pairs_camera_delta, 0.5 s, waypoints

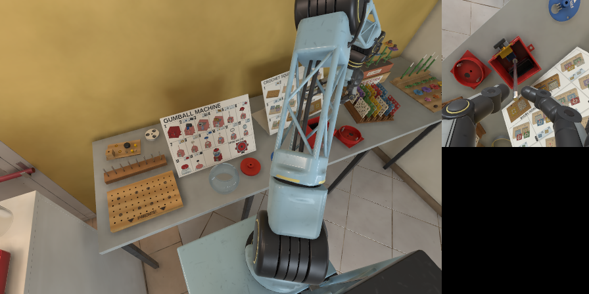R 516 -212 986, -1 61 79, -95 -24 18, 17, tips 0 -21 176, 30 124 157, 0 19 178, -30 125 157. Base. Camera 920, 0 -60 -80

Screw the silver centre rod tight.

position x=-1 y=+0 z=+0 rotation rx=+0.4 ry=-23.6 rz=-31.1 grip=+1 thumb thumb_x=+0 thumb_y=+0 thumb_z=+0 index index_x=+0 index_y=+0 index_z=+0 middle middle_x=+0 middle_y=+1 middle_z=+0 ring ring_x=+0 ring_y=+0 ring_z=+0 | base forward=+0 left=+0 turn_left=+0.0
